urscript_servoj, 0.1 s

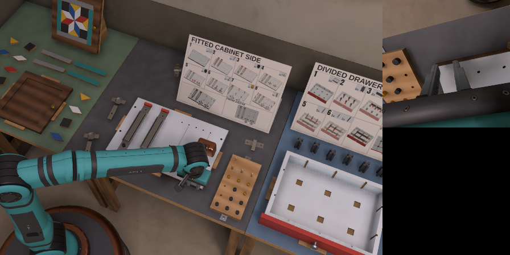R joints 65 3 103 1 74 -54, 321 -556 60, 1 1 -100, 20 98 1, 26. Camera -249 -678 1425, 51 11 -85, 21 -98 -1
servoj([1.1386, 0.0452, 1.8030, 0.0150, 1.2924, -0.9390])
rq_move(194)

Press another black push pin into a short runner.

servoj([1.2163, 0.1234, 1.7132, 0.0068, 1.3009, -1.0155])
